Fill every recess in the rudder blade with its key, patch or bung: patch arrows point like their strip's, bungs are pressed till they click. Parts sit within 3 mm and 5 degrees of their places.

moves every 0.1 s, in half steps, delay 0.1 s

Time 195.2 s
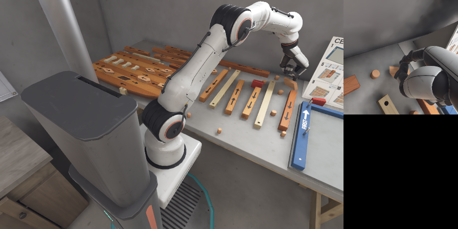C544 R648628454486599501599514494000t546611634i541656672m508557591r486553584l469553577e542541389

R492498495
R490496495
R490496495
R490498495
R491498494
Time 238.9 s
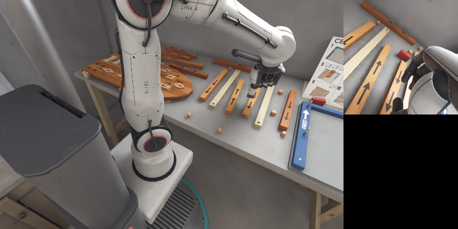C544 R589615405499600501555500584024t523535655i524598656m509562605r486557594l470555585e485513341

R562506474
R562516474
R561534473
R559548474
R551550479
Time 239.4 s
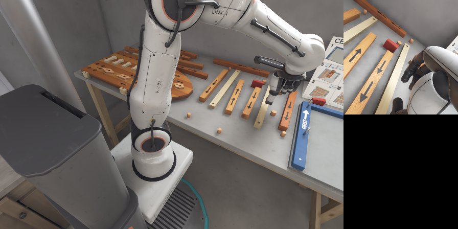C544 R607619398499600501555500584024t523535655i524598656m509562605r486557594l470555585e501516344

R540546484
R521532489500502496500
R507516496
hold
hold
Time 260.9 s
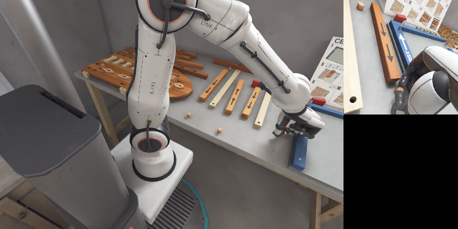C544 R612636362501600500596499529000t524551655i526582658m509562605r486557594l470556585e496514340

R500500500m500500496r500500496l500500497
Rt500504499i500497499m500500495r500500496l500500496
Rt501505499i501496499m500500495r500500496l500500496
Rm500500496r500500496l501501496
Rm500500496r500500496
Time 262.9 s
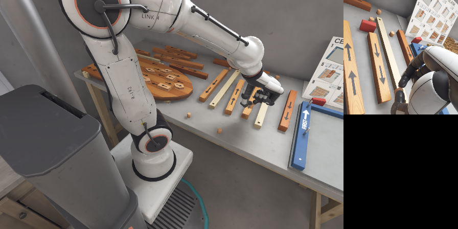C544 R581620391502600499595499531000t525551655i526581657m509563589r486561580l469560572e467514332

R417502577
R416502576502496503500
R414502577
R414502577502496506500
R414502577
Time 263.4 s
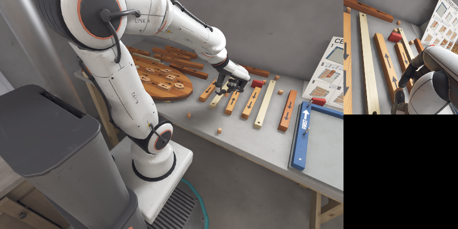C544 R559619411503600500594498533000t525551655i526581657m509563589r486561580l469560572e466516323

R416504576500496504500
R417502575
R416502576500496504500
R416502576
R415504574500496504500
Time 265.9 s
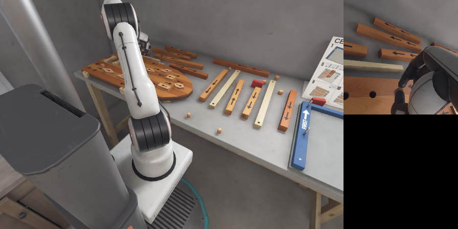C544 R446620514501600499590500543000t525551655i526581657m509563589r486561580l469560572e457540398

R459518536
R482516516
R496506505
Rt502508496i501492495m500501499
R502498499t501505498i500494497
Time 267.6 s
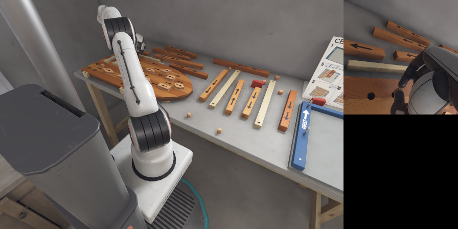C544 R439624521500600500590500544000t525551655i526581657m509563590r486561580l469559572e452552406

R501508494
R501506494
R501504494
R501502497
R501502497
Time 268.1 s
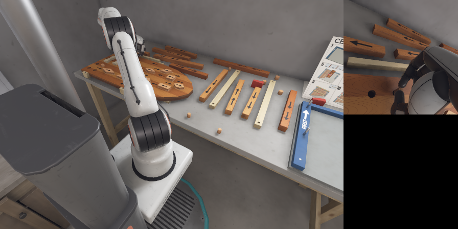C544 R439627520500600500590500544000t525551655i526581657m509563590r486561580l469559572e452551406

R501502497
R501504497t501505498r499500500
R502504499t501504498l500500501
Rt501505498i501495498
Rt501506497i501494497r500501500
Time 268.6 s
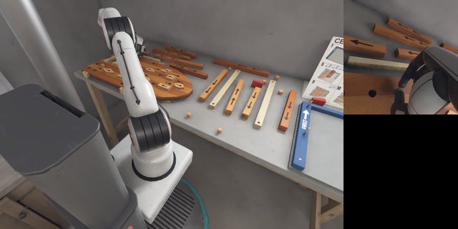C544 R439628520500600500590500544000t525551655i526581657m509563590r485560580l469559573e452551406

Rt501507497i501493497m500501500l501500499
Rt501508496i501492496r500501499
R501504497t502514494i502487493m500500501r500500501l501500500
Rt503521489i504480488
R501508494t503522489i504479488r499500500
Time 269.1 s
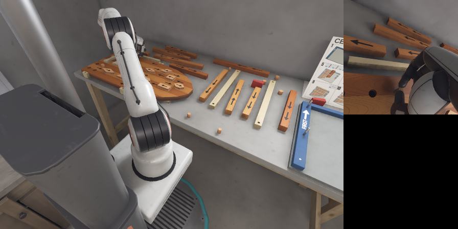C544 R439628520500600500590500544001t525551655i526581657m509564590r486561580l469559573e452551406

R501510494t503523488m500500499r500500499
R500512496500500500500
R501514497l500500499
R500516496i503479487
R500518496
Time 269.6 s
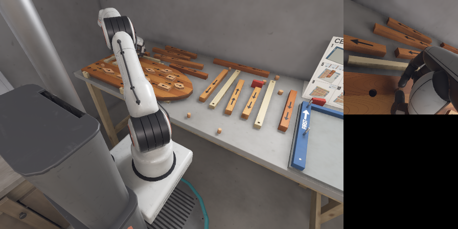C544 R439629520500600501590499544000t525551655i527581657m509564589r486561580l469559572e452551406

R500522496
R500524496
R500522496
R501522494
hold
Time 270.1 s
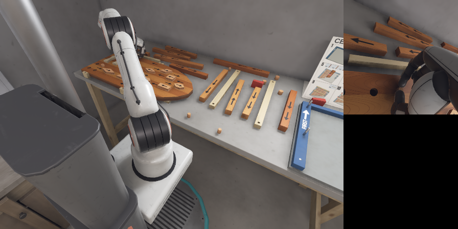C544 R439630520500600501590499544000t525551654i527581657m509564589r486561580l468559572e452551406

hold
R500520496
R500514496
R501506497
R501500497
R502496499
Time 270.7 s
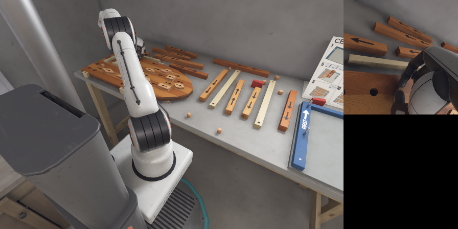C544 R439630520500600500590500544000t525551655i527581657m509564589r486561580l468559572e452551406

hold
Rt502521489i502480488r500501499
Rt502516491i502484491m500501498r499501498l500501499
Rt501512494i500488494r499502498
Rt501506497i499493497m500500499r500500499
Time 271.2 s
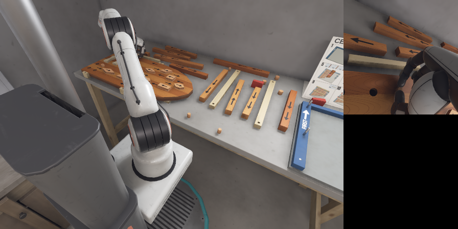C544 R439630520500600500590500544000t525551655i529581657m509564588r485561579l468560571e452551406

R502496496t501500500i501500500m500499502r501499501l500499501
Rt502499500i501501500m500499502
Rt501498500i500502500
Rt500497500i499503500l501500500
Rt500497500i500504500m500500501r500500501l501500501
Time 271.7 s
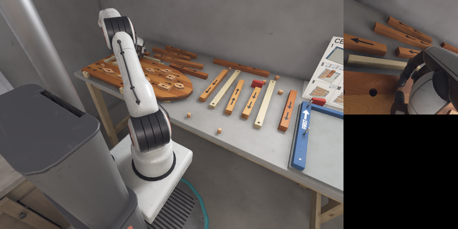C544 R439629520500600500590500544002t525549655i529582657m509563589r486561579l468559572e452551406

R501492497t499493500i498509500m500499507r500496504l501499502
R501484497t499487501i497513499m500498510r500497509l501497507
R502474496t499489500i496511500m500498510r500498507l501498505
R506468494m500500508l501498508
R522472490500496500500i499502500r499500503
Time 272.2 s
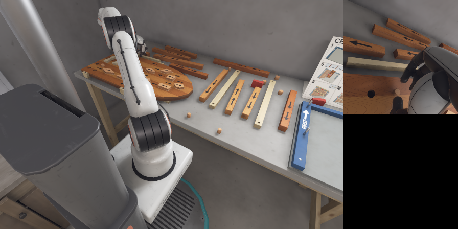C544 R439626520500600500590500544022t524536655i525597657m509561601r486557588l469556578e452551406

R549486483500492500500m500501503l501500505
R575496476500490500500r500500503
R594498468500490500500m500500501r500500503
R603496464500488500500r500500503
R607496462500486500500
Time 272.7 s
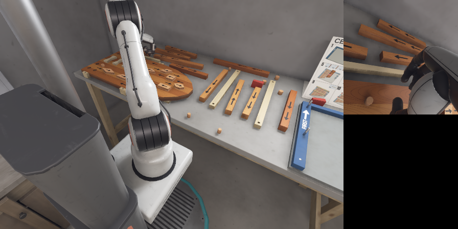C544 R457624514500600500585500552024t524535655i524598657m509562605r486557592l470556584e461538398

R606496465502486499500
R608498464502488499500
R609498463500488500500
R608496464500486500500
R606496465502486499500
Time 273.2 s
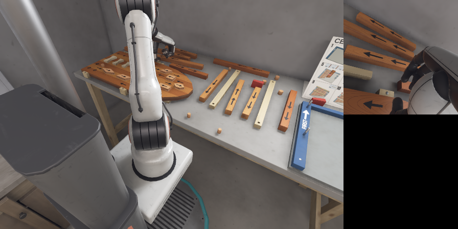C544 R484624506500600500578500562024t524535655i524598657m509562605r486557593l470556584e474525384

R608496464501488497500
R608498464501488497500
R608498464502488499500
R608496464500488500500
R609496463500486500500
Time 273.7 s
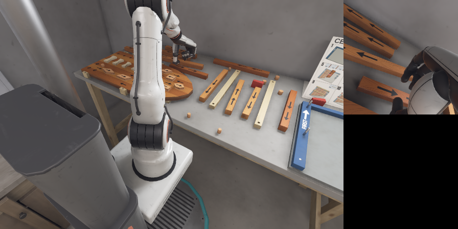C544 R516623495500600500569500573024t524535655i524598657m509562605r486557593l470556584e484520373

R608496464502486499500
R609498463501488497500
R608496464501488497500
R606496465502488499500
R608498464502488499500
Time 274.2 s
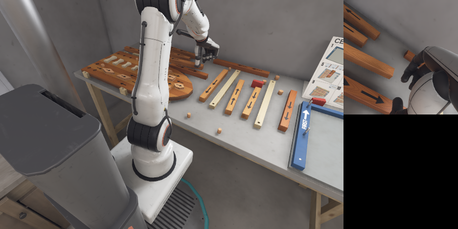C544 R542623487500600500559500581024t524535655i524598657m509562605r486557593l470556584e492519368

R608498464499486498500
R609498463499486498500
R608498464502486499500
R608498464502486499500
R606498465502488499500
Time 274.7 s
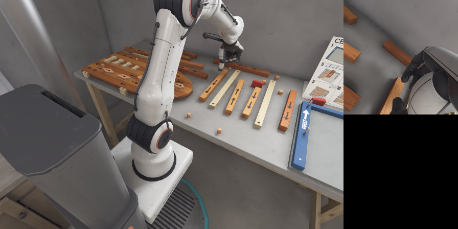C544 R572623477500600500548500588024t524535655i524598657m509562605r486557593l470556584e503521368

R606498465500488500500
R608498464499486498500
R605498463501486497500
R605498463502486499500
R606500465502488499500
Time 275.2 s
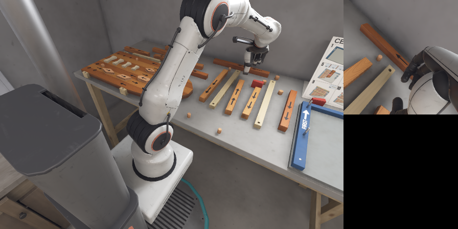C544 R601623468500600500536500593024t524535655i524598657m509562605r486557593l470556584e518528371

R607504467502488499500
R594512468500488500500
R578524473500490500500
R553528483501494497500
R525520491
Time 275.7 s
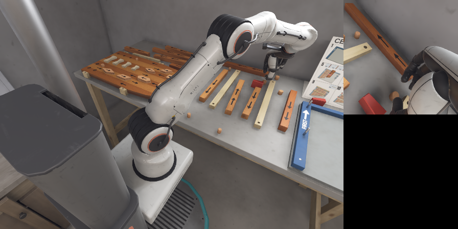C544 R628626459499600500524500597024t524535655i524598657m509562605r486557593l470556584e538544373

R507508496
hold
hold
hold
hold
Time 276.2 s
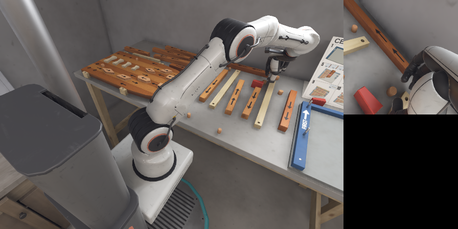C544 R632629458500600500524500597024t524535655i524598657m509562605r486557593l470556584e540546373

hold
R496498500
R494500502
hold
hold
hold
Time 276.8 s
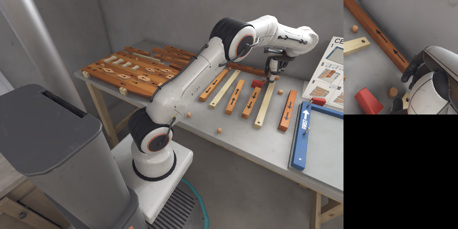C544 R631630458500600500524500597024t524535655i524598657m509562605r486557593l470556584e540546373

Rt500506500i500495500
R497502502
R495506503i500495500
R493508504i500497500
R493506504t500501500
R495508503t500498499i500498499
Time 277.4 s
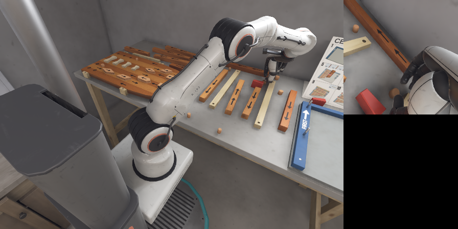C544 R630631459500600500524500597015t524541655i524592657m509562605r486557593l470556584e540546374

R497508499t500504498i501493498m500500498r500500498l500500498
R499508498t501500500i500499500m500500501r500500501l500499500
R499506498t501501501i500502501r500500501
R499508498
R497508499i500501500
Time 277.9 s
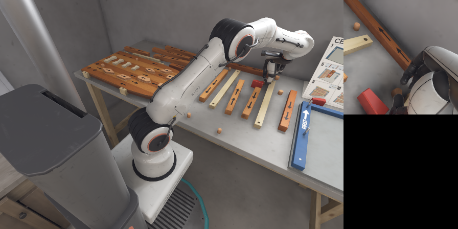C544 R630634460500600500524500597013t525542655i525590657m509562606r486557594l469555584e540546374

R497508499
R497508499
R499506498
hold
hold
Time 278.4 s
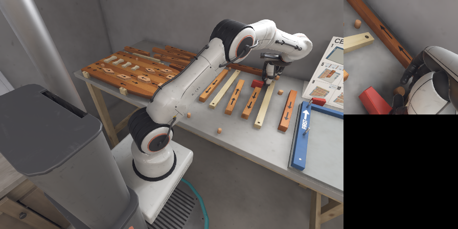C544 R630636460500600500524500597013t525542655i525591657m509562606r486557594l469555584e540547374

hold
Rt499505499i500496500
Ri500495500
Rt500505500i501495500
Ri500495500
Rt500502500i500495500
Rt500498500i500499500
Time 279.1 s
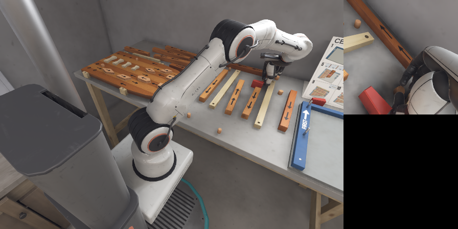C544 R630636460500600500524500597005t524547655i525585657m509562606r486557594l469555584e541547374

Rt501502498i501497498m500500498r500500498l501501499
Rm500500496r500500496l501501497
Rt500504498i500496498m500499495r500500496l501501497
Rt500505499i500496499m500500495r500500496l500500496
Rt500505498i501495498m500500495r500500496l500501497
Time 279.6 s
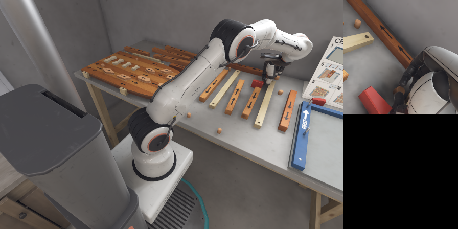C544 R630636460500600500524500597005t525547654i525584656m509561601r486557590l470556581e540547374

Rt500504499i500496499m500500496r500500496l501501497
Rm500500496r500501496l501501497
R497494499m500500496r500501496l500501497
R497486499i501496498m500500496r500501496l500501497
R497470499m500501497r499501497l500501497
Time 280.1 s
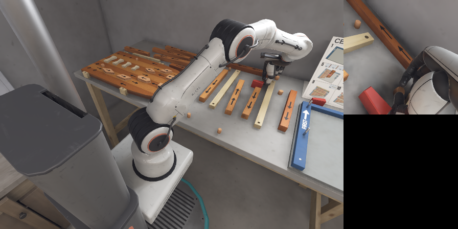C544 R630636460500600500524500597005t524547655i525583657m509562594r486558584l470558576e540547374

R496446500
R484432501m500502498r499502499
R460438504r500502499
R433454510t501505498r500502499
R410476515t501506498i501495498m500500499r500501499l500501499
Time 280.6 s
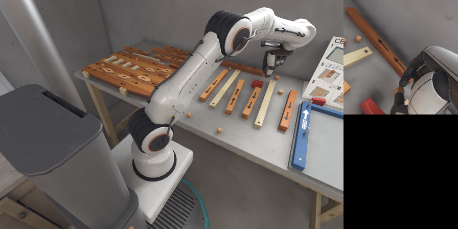C544 R626623460501600501524499597006t524547655i526583657m509564591r486560581l469559573e536541373

R397492517t501507497i501494497r500501499
R390498518t501508497i501493497r500501499
R390498518499502503500t501509496m500500499
R390498518i501492496
R392498517
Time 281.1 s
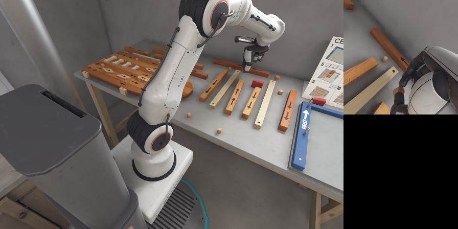C544 R599620466501600501525499597005t524547655i526583657m509564589r486561580l469560573e518527369

R389498517
R388498518500500500500
R389498517
R392498517
R392498517499500503500
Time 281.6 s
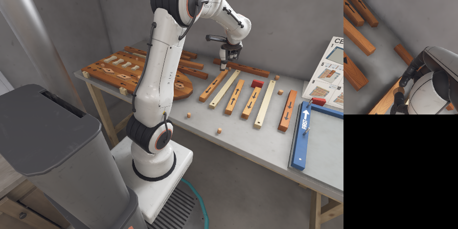C544 R566620471501600501525499597005t524547655i525583657m509564589r486561580l469560573e501519363

R392498517
R391498515
R391498515
R392498517501502502500
R392498517
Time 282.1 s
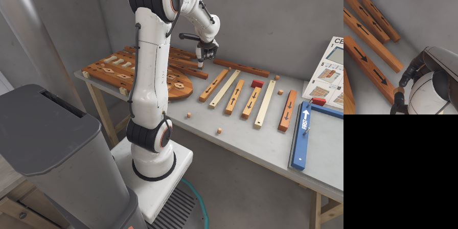C544 R539620476501600501526499597005t524547655i525583657m509564589r486561580l469560573e490516358

R389498517
R392498517
R392498517499502503500
R392498517
R389498517
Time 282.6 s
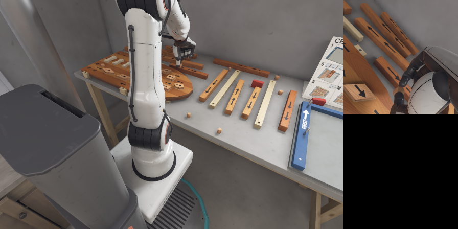C544 R509620482501600501528499596005t525547655i525583657m509564589r486561580l469560573e484515355

R389498517
R391500515
R394500516
R392498517499502503500
R392498517
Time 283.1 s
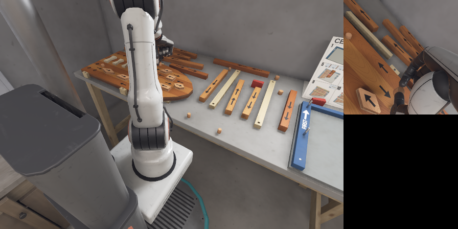C544 R476620488501600500528499596005t525547655i525583657m509564589r486561580l469560573e479515358

R394498516
R394498516
R394498516501500502500
R391500515
R394498516
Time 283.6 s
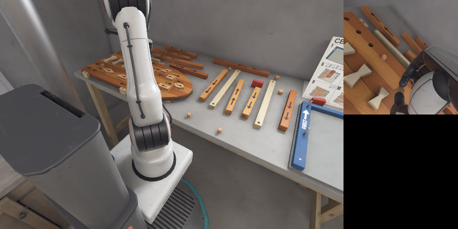C544 R449620493501600500529500596005t525547655i525583657m509564589r486561580l469560573e472518367

R392498517501500502500
R392498517
R392498517
R394498516501500502500
R394498516501502502500
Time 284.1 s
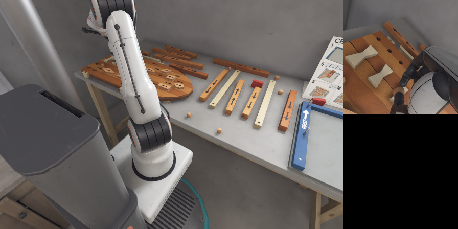C544 R416620499501600500530499595005t525547655i525583657m509564589r486561580l469560573e460524377

R394498516
R394498516
R394500516
R403504515501500502500
R420512513
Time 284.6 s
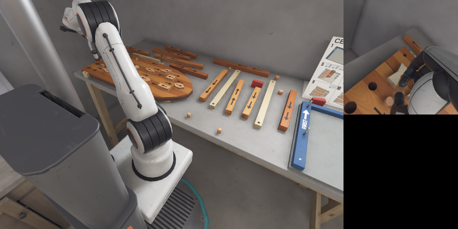C544 R387620504501600500531499595005t525547655i525583657m509564589r486561580l469560573e444537388

R442518509
R467516504
R489510502
Rt500508496r499500499
Rt500506497i501495497
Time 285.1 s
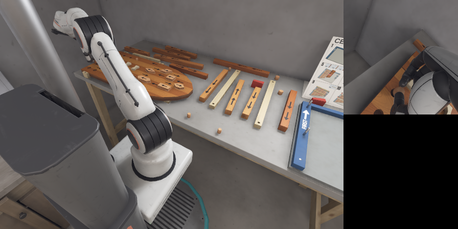C544 R375624506501600501531499595005t524547655i525583657m509564589r486561580l469560573e436548393

Rt500504498i501496498
Rm500500501
hold
Rr500500501
R505498497
hold
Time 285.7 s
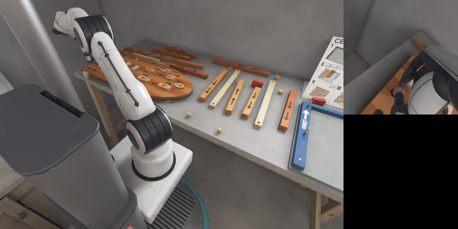C544 R376625506500600501531499595006t524547655i526584657m509564590r485561580l469560572e436547393

hold
hold
R502498499
R501502502
R500506504
R500508504
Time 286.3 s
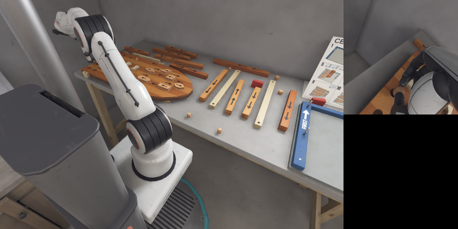C544 R376625506500600501531499595006t524547655i526584657m509564590r485561580l469560573e436547393

R502508503
R503506501
R502504499
R501502497
R501504497
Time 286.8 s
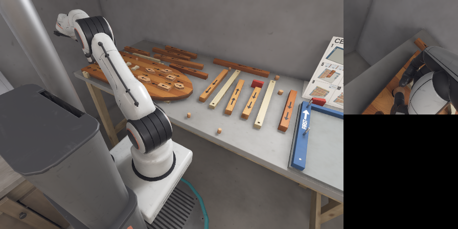C544 R376627507500600501531499595006t524547655i526583657m509564590r485561580l469560573e436548394

R501506497
R502506499t500506497
Ri501495498r500500499
R503504498t501508497i501494498
Rt501509497m500500499r500501499
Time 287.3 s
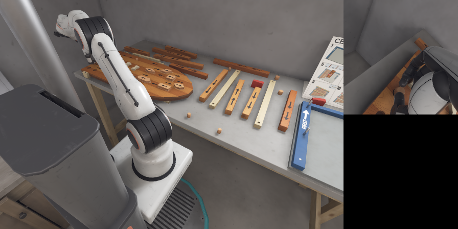C544 R376628507500600501531499595006t524547654i526583656m509564590r485561580l469560572e435549394

Rt501510496i501493497
Rt501511495i501491496
Rt502518492i503485493m500500501r500500501l501499501
R503508498t503523489i504480489
R502510496r500500499l501500500
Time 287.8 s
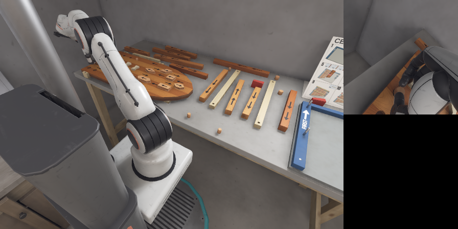C544 R376628507500600501531499595006t524547655i527583656m509564590r486561580l469559573e436548394

R501514497t503524488i503480489m500500499
R503516498
R505518497
R505520497
R505522497
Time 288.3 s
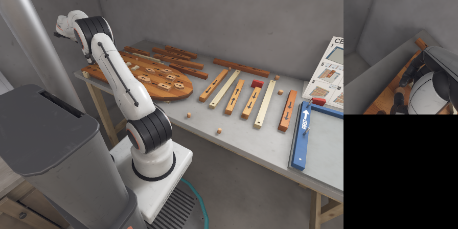C544 R375629507500600502531498595006t525546655i526582655m509564589r486561580l469559572e435548394

R505524497
R505528497
R505532497
R505534497
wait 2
R505530497
R505524497
R506516498
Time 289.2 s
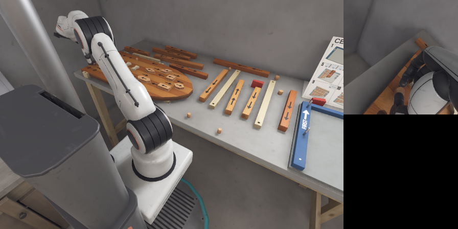C544 R375629507500600502531498595006t525546655i526582655m509564589r486561580l469559572e435548394

R504510500
R506508501
hold
hold
R504504500t502523489i503482491
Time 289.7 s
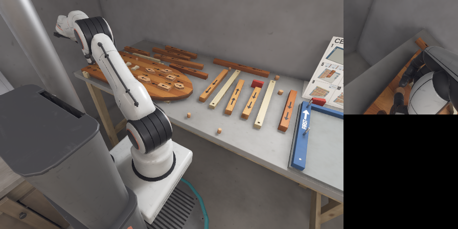C544 R375629507500600501531499595006t525546655i526582655m509564589r486561580l469559572e435549394

R504498500t502519491i503485493
R504492500t501517492i502487494
R504488500t501515493i502488494
R504484500t501514494i502489495
R503484498t501511495i502491495
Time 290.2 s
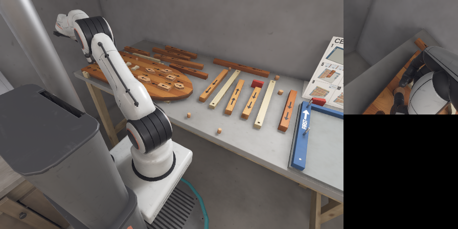C544 R376627507500600501531499595006t525546655i526582656m509564589r486561580l469559572e435549394

R502486499t500507497i501494497l500500499
R502490499t500506498i501495498
R502494499
Rt501505498l501500501
hold
